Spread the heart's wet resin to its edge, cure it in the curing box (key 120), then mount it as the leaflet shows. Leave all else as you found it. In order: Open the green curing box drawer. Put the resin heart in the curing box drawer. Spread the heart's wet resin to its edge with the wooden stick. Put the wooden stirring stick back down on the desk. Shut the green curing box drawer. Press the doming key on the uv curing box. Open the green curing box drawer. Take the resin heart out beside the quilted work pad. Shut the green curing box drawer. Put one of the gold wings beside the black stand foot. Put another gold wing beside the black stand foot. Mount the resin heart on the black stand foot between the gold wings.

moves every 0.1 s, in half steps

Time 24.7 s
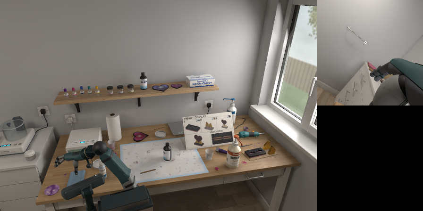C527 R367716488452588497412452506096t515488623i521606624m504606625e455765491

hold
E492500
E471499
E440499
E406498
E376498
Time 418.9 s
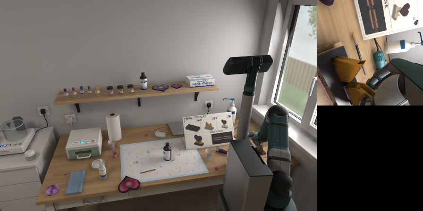C527 R683764592552584515467504594012t516532624i522559626m504558625e651647506

R500508500
R500508500t501515495m501495498
R500508500
R498510500
R498512498
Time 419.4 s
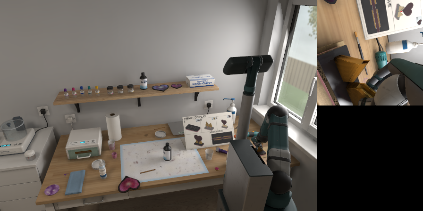C527 R683765592552584515467504594012t515531624i521559626m504558625e652648507

R498498498
hold
hold
hold
hold
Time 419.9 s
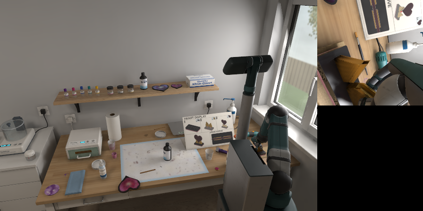C527 R683765592552584514467505594012t516531624i521559626m504558625e652648507

hold
hold
R500502498
R500506498
R500508498
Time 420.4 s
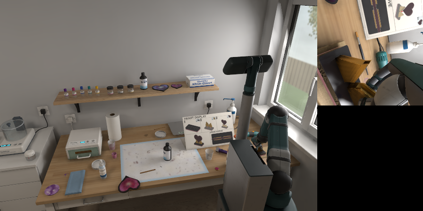C527 R683766592552584514467505594012t516531624i521559626m504558625e652648507

R500508500
R498508500
R498508498
hold
R500500498
hold
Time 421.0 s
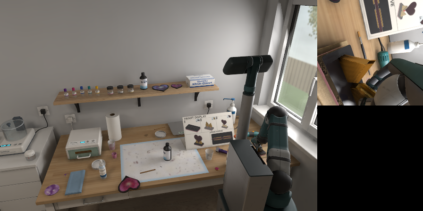C527 R683768592552584514467505594012t516532624i521559626m504558625e652650508

hold
Rt501509498i499494498m500498499
Rt500501500i500499500m500499500
Rt500498500i500502500m500502500
Rt500496500i500504500m500504500
Rt500491499i500512499m500509499
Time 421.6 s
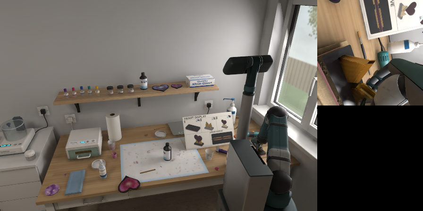C527 R683768592552584514467505594017t515529625i521561626m504560625e652649508

Rt500490500i500514499m500512500
Rt500494500i500509499
Rt500498500i500502500
hold
hold
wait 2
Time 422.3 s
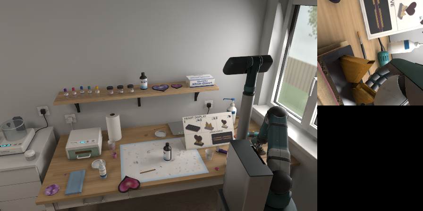C527 R683768591552584514467505594036t515521624i521572626m504572625e652649508

hold
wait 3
R500478500
R500454500
R500422498501504504500
R499406494503512510500
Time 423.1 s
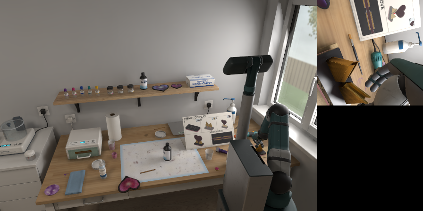C527 R683757591551585514468503595036t515521624i521572626m504572625e651644504

R497408490509528525500
R494422485513542538500
R494434483516550547500
R495436481515552549500
R495438479515554549500
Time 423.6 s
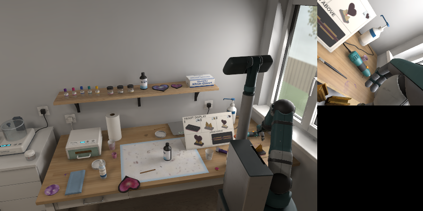C527 R680738587522597510509487599036t515521624i521572626m504572625e648632492

R495438479515554549500
R495440477516552547500
R495440477518552547500
R493442477518552547500
R493444477517552549500
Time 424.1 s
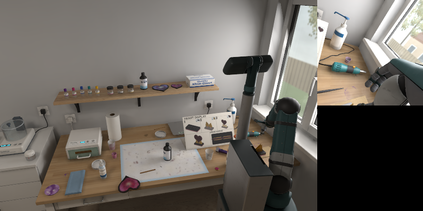C527 R677723582488596523558488581036t515521624i521572626m504572625e645624480

R491448475517552549500
R492454473519552549500
R490462472520552547500
R488468472522550547500i500501500m500501500
R486474472522550547500
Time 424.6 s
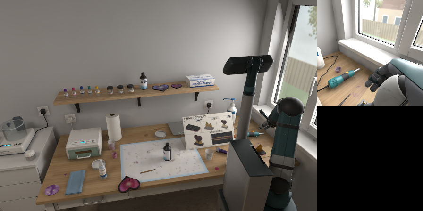C527 R673712576466579551589509545037t515521624i521573626m504573625e641618468

R484478470521550549500t500499500
R484480470521548549500
R484482470523548550500m500501500
R482484469523546550500
R480484469523546552500i500501500
